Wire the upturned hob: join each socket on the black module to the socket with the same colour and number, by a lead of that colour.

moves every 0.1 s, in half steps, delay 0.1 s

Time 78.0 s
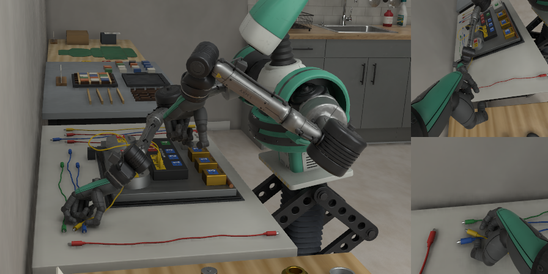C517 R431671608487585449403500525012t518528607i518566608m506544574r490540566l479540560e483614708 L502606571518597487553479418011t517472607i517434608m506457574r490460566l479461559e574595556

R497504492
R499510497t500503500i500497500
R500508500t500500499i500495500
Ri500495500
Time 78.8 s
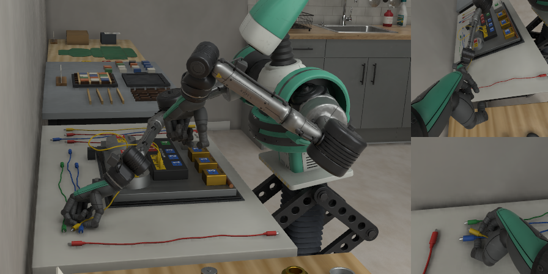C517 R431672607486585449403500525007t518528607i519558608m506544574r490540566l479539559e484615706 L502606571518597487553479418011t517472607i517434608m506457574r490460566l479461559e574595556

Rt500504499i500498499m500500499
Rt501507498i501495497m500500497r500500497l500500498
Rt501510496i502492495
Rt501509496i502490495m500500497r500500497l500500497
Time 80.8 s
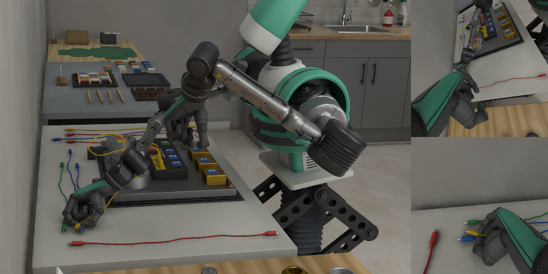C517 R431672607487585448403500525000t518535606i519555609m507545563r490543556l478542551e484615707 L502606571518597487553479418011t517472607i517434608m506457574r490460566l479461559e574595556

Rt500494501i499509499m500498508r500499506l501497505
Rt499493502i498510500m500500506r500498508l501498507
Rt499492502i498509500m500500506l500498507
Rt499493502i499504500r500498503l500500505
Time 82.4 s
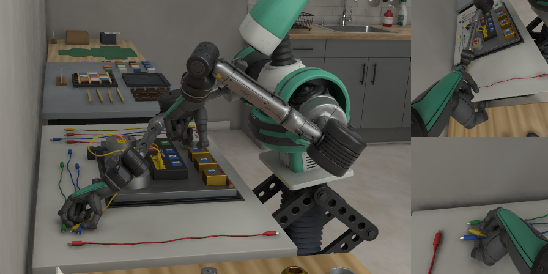C517 R430672605486585449403500525011t517529607i517566608m507543574r490540566l479539560e485615704 L502605571518597487553479418011t517472607i517434608m506457574r490460566l479461559e574595556

Rt500505500i500495500
hold
Ri501495500
Rt500498499i500499499
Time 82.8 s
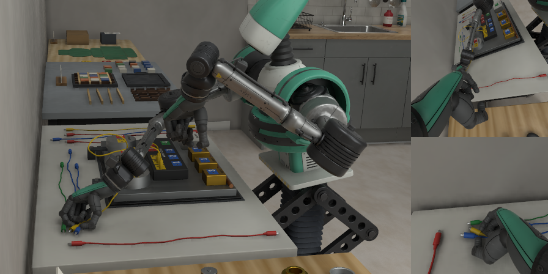C517 R430672605487585449403500525005t517532607i518562608m507543574r490540566l479539560e485615704 L502606571518597487553479418011t517472607i517434608m506457574r490460566l479461559e574595556

Rt501501498i501496498m500500499r500500498l500501499
Rt501506496i501493496m500500497r500500497l501500497
Rt501508496i502491496l501501497
Rt501508497m500500497r500500497
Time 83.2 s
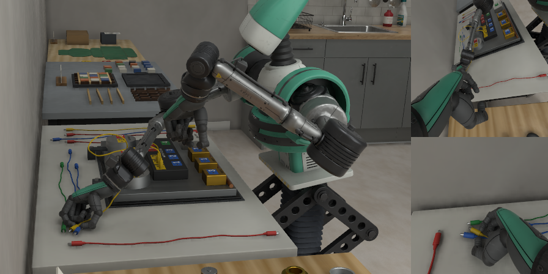C517 R430672605487585449403500525003t518533605i518560607m507543572r490540564l479539557e485615704 L502606571518597487553479418011t517472607i517434608m506457574r490460566l479461559e574595556

Rm500500497r500500497l500500498
Rt501506499m500500497l500500498
Ri501493497m500500497r500500497l500500498
Rm500500497l500501498
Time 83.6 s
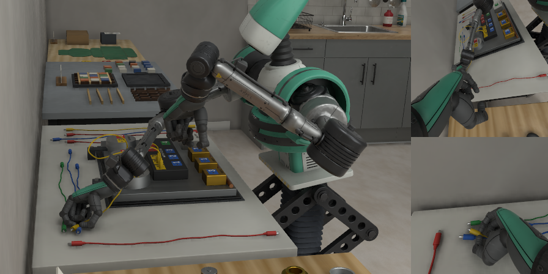C517 R430672605487585449403500525000t518536604i519558607m507543568r490540561l479540555e485615704 L502606571518597487553479418011t517472607i517434608m506457574r490460566l479461559e574595556

Rt501506498i501492496m500500497r500500497l500501498
hold
Ri501491496m500500497r500501498l500501498
hold
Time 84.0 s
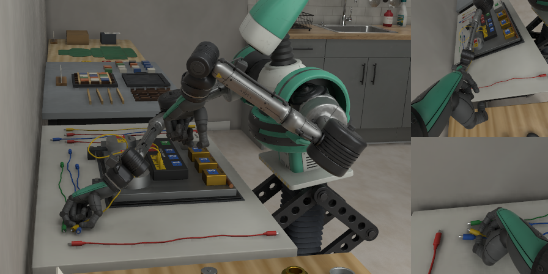C517 R430672605487585448403500525000t518536605i519558607m507544565r491540558l479541552e485615704 L502606571518597487553479418011t517472607i517434608m506457574r490460566l479461559e574595556

Ri501492496m500501499
Rt500501500i500498498m500500503r500499502l500500501
Rt500495501i500504499m500500508r499499504l501498505
Rt500492503i499508500m499500509r499499508l500498504
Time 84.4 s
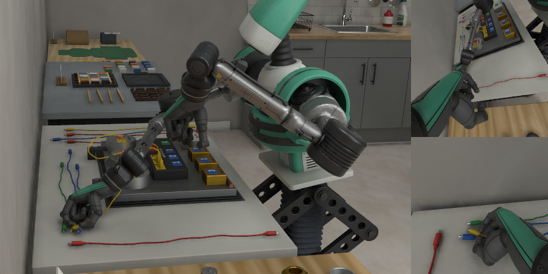C517 R430672605487585448403500525000t518536605i518558607m507543567r490540559l479541553e485615704 L502606571518597487553479418011t517472607i517434608m506457574r490460566l479461559e574595556

Rt500491503i499508500m500498505l501498504
Rt499493502i499505501m500499503r500501504l500498503
Rm500500502r500500502l500499504
Rr500500501
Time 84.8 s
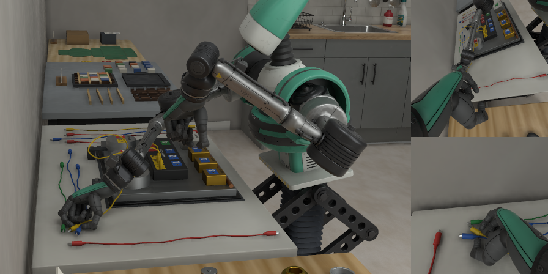C517 R431672605487585448403500525012t518528606i517566608m506542573r490540565l479538558e485615704 L502606571518597487553479418011t517472607i517434608m506457574r490460566l479461559e574595556

R501494503l500501503
R502480505l500501501
R503470513500498500500t500501500
R504474522l500500499
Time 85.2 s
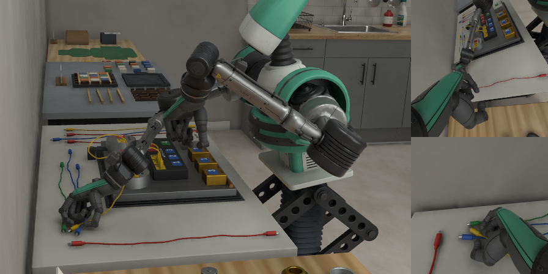C517 R431669606487585449403500525013t517527607i517566608m506543574r490540566l478539560e483614706 L502606571518597487553479418011t517472607i517434608m506457574r490460566l479461559e574595556

R505484525500498500500
R503494515
Rt500501500
hold
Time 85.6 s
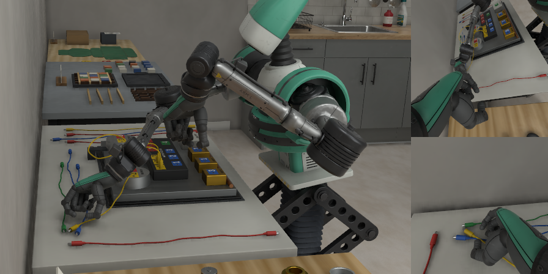C517 R432667609487585448403500524012t517528607i517566608m506543574r490540566l478539560e481614711 L502606571518597487553479418011t517472607i517434608m506457574r490460566l479461559e574595556

hold
R500500500500502500500
R499504497500512500500
R499506493500520500500e514496469
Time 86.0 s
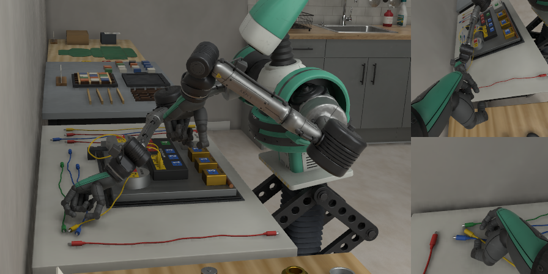C517 R431668609486585449404500527011t517528607i517566608m506543574r490540566l478539560e482614709 L502605571518597487553479418011t517472607i517434608m506457574r490460566l479461559e574595556

R500506491500522500500
R497506492500522500500
R499508493500522500500
R498508495502518501500
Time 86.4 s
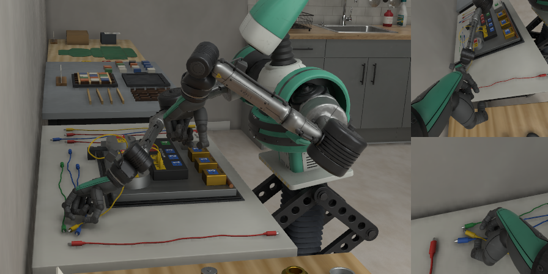C517 R431669608478585452409500543011t517528607i517566608m506543574r490540566l478539560e486614701 L502606571518597487553479418011t517472607i517434608m506457574r490460566l479461559e574595556

R499508497502510501500
R500510500500504500500
R500510500
R500510500
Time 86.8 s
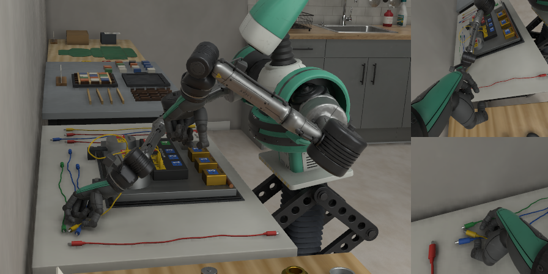C517 R430671607475585453412500547011t517528607i517566608m506543574r490540566l478539560e488615698 L502606571518597487553479418011t517472607i517434608m506457574r490460566l479461559e574595556

R500510500
R500510500
R500498500i500499500
R500498500
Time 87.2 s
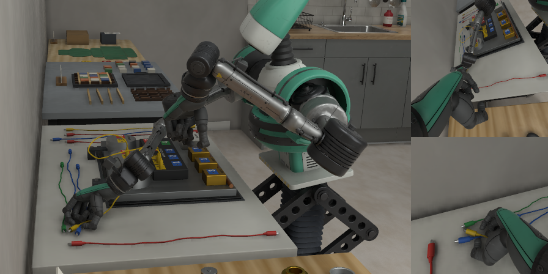C517 R431672607475585453412500547011t518529607i517566608m506543574r490540566l478539560e489615698 L502605571518597487553479418011t517472607i517434608m506457574r490460566l479461559e574595556

hold
hold
hold
Rr500501500
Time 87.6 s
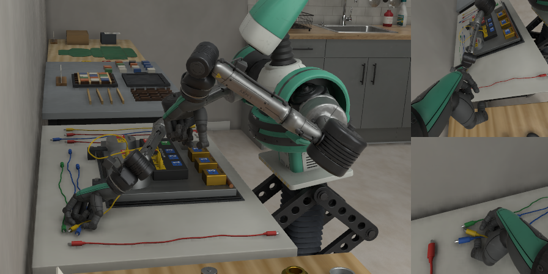C517 R430672607475585453412500547011t517529607i517566608m506543574r490540566l478539560e488615698 L502606571518597487553479418011t517472607i517434608m506457574r490460566l479461559e574595556

hold
R497496496
R496490491
R494492486
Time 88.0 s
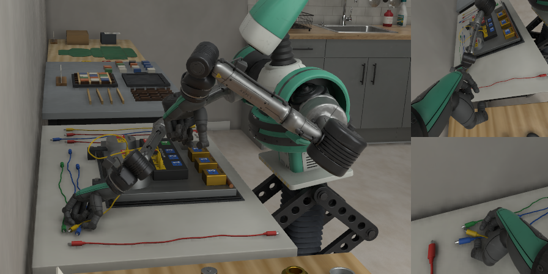C517 R430671606475585453412500547011t517529607i517566608m506543574r490541566l478539560e489615697 L502606571518597487553479418011t517472607i517434608m506457574r490460566l479461559e574595556

R494496486
R496504494
R499510497t500502500i500497500
Rt500505500i500495500
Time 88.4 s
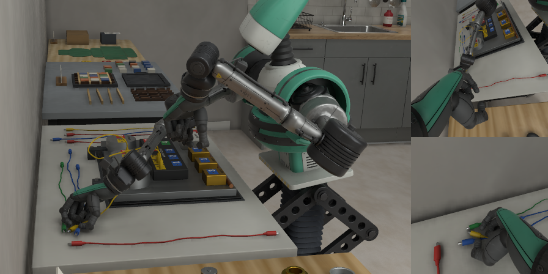C517 R429672604475585453412500547010t517529606i517565608m506543574r490541566l478539560e491615694 L502606571518597487553479418011t517472607i517434608m506457574r490460566l479461559e574595556

R500504500i501495500
Ri501495500
Rt500497500i501495500
Rt500498499i500498499
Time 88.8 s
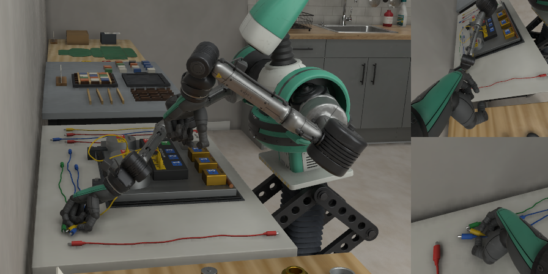C517 R429672604475585453412500547004t517533606i518560609m506543574r490541566l478539560e491615694 L502606571518597487553479418011t517472607i517434608m506457574r490460566l479461559e574595556

Rt501503498i501495497m500500498r500500498l501501498
Rt501506498i501495497m500500497r500500497
R500500500t500504499i500496498m500500497l501500497
Rt500503499i500497499m500500497r500500497l500500498
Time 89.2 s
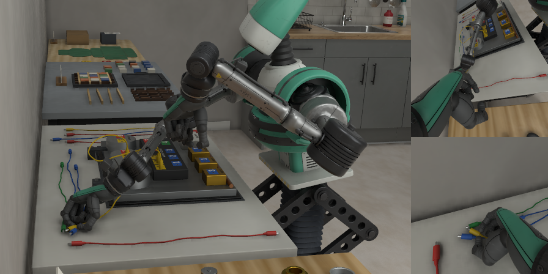C517 R429672604475585453412500547001t518534605i519557607m506543571r490541563l479539557e491615694 L502606571518597487553479418011t517472607i517434608m506457574r490460566l479461559e574595556

Rt500503499i500497499m500500497r500500497l500500498
Rm500500497l500500498
Rm500500497r500500497l501501498
Rm500500497l501501498
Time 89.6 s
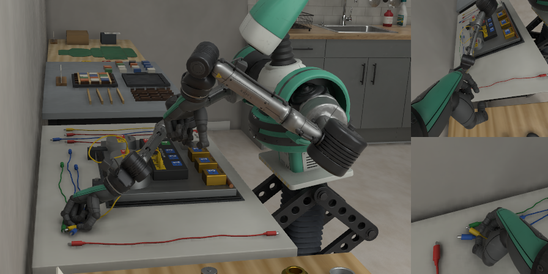C517 R429672604475585453412500547000t518535605i519557607m506543568r490541560l479540555e491615694 L502606571518597487553479418011t517472607i517434608m506457574r490460566l479461559e574595556

Ri501496499r500501498l500501498
hold
Rt500501500i500499500m500500501r500500501l500500501
Rt499497501i499504500m500500505l501498503
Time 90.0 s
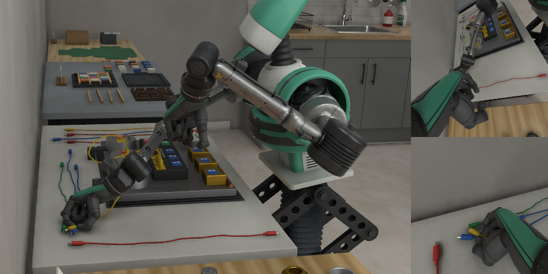C517 R429672604475585453412500547000t518535605i519557608m506543566r490541559l479541553e491615694 L502606571518597487553479418011t517472607i517434608m506457574r490460566l479461559e574595556

Rt499494501i498508500m500500506r500499507l500499506
Rt500493501i499509500m500500505
Rt500494501i499506500m500501504
Rt500496501m500500502r500500502
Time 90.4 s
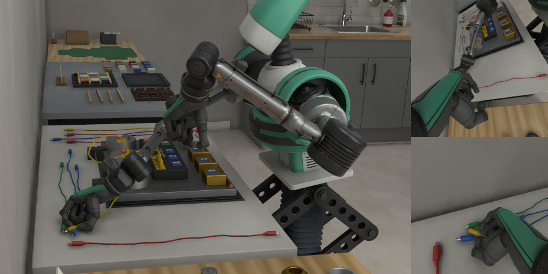C517 R429672604475585453412500547011t518528606i517565608m506543572r490540565l478539559e491615694 L502606571518597487553479418011t517472607i517434608m506457574r490460566l479461559e574595556

Rt500499500m500500502r500500502
hold
R499494497
R497488496
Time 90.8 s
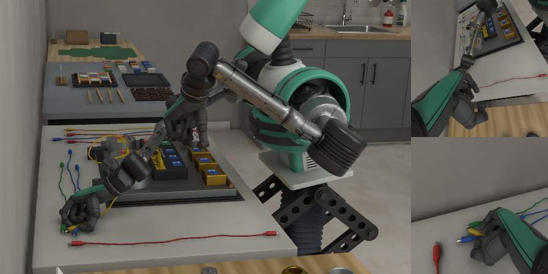C517 R429672604475585453412500547012t518528606i517566608m506543574r490540566l478540559e491615694 L502606571518597487553479418011t517472607i517434608m506457574r490460566l479461559e574595556

R496490494t500501500
R496496494
R498504495r500500499
R498510499
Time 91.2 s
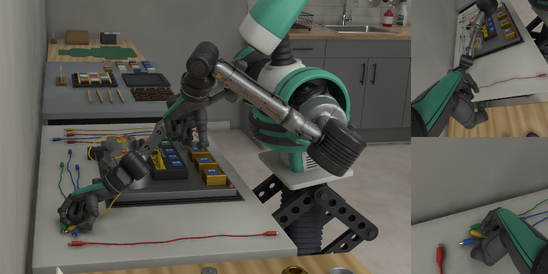C517 R428671603475585453412500547011t518528606i517566608m506543574r490540567l478540559e493614692 L502606571518597487553479418011t517472607i517434608m506457574r490460566l479461559e574595556

R500510500
hold
Ri500499500
Rt500502500i500498500
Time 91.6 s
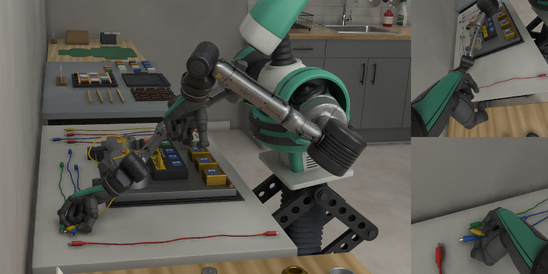C517 R428672603475585453412500547011t518528606i517566608m506543574r490540566l478540559e493615692 L502606571518597487553479418011t517472607i517434608m506457574r490460566l479461559e574595556

Rt500504500i501495500
Rt500504500
Ri501495500
Rt500502500i501495500
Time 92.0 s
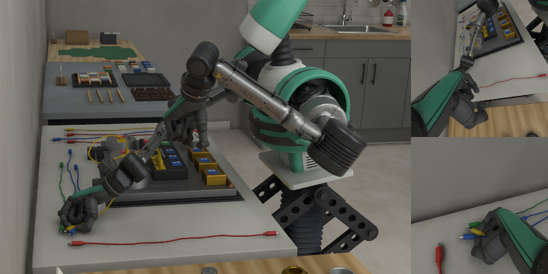C517 R428672603475585453412500547006t518532606i518562608m506543574r490540566l478540559e493615691 L502606571518597487553479418011t517472607i517434608m506457574r490460566l479461559e574595556

Rt500499499i500498499
Rt500503498i500495498m500500498r500500498l501500499
Rt501508497i501492496m500500497r500500497l501500497
Rt501509497m500500497r500500497
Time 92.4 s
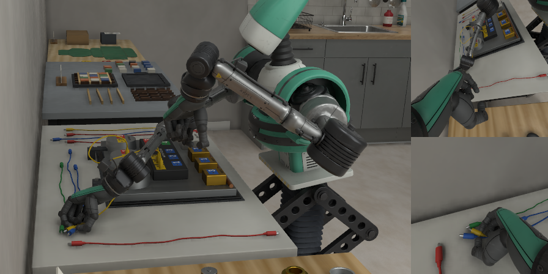C517 R428672603475585453412500547003t518533605i518559607m507543572r490540564l479540558e493615692 L502606571518597487553479418011t517472607i517434608m506457574r490460566l479461559e574595556

Rt501507498m500500497r500500497
R500500500i501494497m500500497r500500497l500500498
Rt500506498i501493497m500500497r500500497l500500498
Rm500500497r500500497l500500498
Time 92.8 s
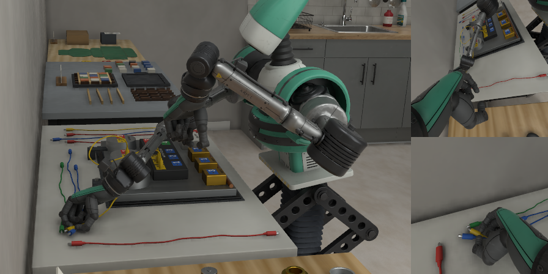C517 R428672603475585453412500547000t518536605i518558607m507543569r490540561l479540555e493615692 L502606571518597487553479418011t517472607i517434608m506457574r490460566l479461559e574595556

Rt501507497i502492496m500500497r500500497l500501498
hold
Rm500500497r500501498l500501498
hold
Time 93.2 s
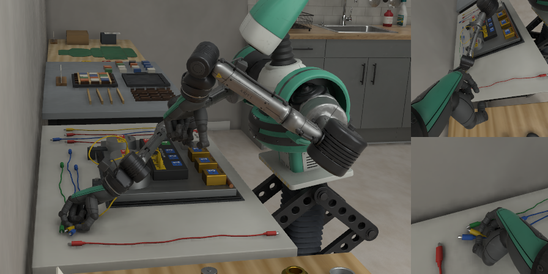C517 R428672603475585453412500547000t518536605i520558607m507543566r490540558l479541553e493615692 L502606571518597487553479418011t517472607i517434608m506457574r490460566l479461559e574595556

hold
Ri500491496m500501499r499501499l500501499
Ri501491496
Rt500504498i500495497m500501501r500501501l500500501
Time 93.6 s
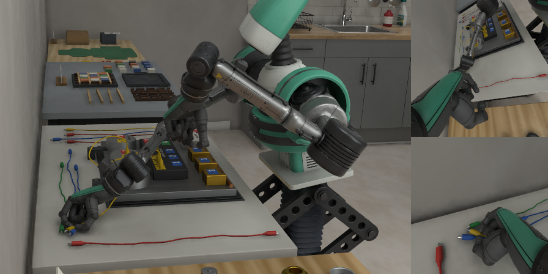C517 R428672603475585453412500547000t518536605i518557608m507544564r490541557l478542552e493615692 L502606571518597487553479418011t517472607i517434608m506457574r490460566l479461559e574595556

Rt500498502i500502499m500500506r500498503l501498503
Rt500494502i499508500r500499506l500499505
Rt500492502i499509500m500499505l500499503
Rt499491503m500500506
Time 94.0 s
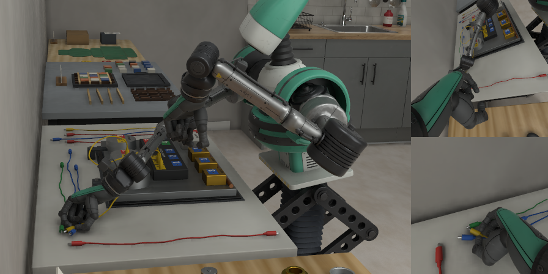C517 R428672603475585453412500547007t518532606i518563608m507544569r490540562l478540556e493615692 L502606571518597487553479418011t517472607i517434608m506457574r490460566l479461559e574595556

Rt499493501r500500502l500500502
Rt499497500i499500500r500500502
Rt499498500i500499500r500500503
R503486504r500500503l501500501
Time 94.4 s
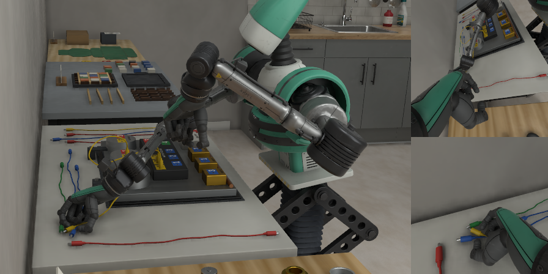C517 R428672603475585453412500547013t518527607i517566608m507544574r490540564l478540558e493615692 L502606571518597487553479418011t517472607i517434608m506457574r490460566l479461559e574595556

R504472506t499500500r500500503
R506472514t500501500l500500501
R511482522t500502499r500501500l500499501
R509492518r500500499
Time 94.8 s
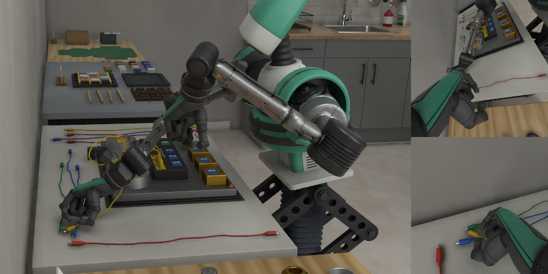C517 R430667606475585453412500547012t517527607i518565607m507544574r490540567l478540559e489614697 L502606571518597487553479418011t517472607i517434608m506457574r490460566l479461559e574595556

Rt500501500r500500499
hold
hold
hold
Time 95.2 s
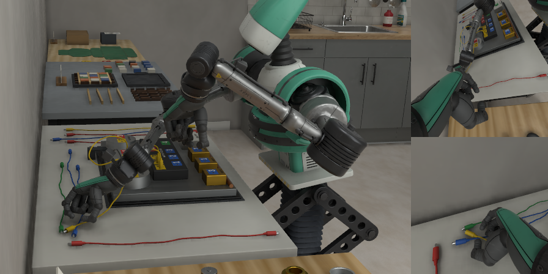C517 R430667606475585453412500547012t517528606i518565607m507544574r490540566l478539559e488614698 L502606571518597487553479418011t517472607i517434608m506457574r490460566l479461559e574595556

R500500500500502500500
R498502499500504500500
R496504498500508500500
R496506498500510500500
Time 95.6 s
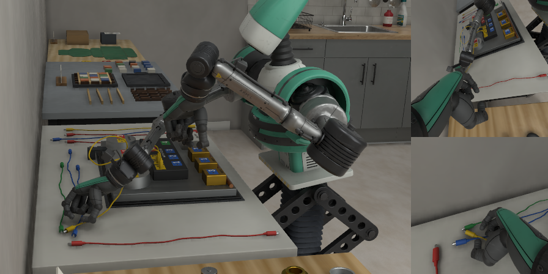C517 R430668606474585454413500549012t517528607i518565607m507544574r490540566l478539559e489614697 L502606571518597487553479418011t517472607i517434608m506457574r490460566l479461559e574595556

R497506496500510500500
R497506496500508500500
R496506498500508500500
R496508498500506500500
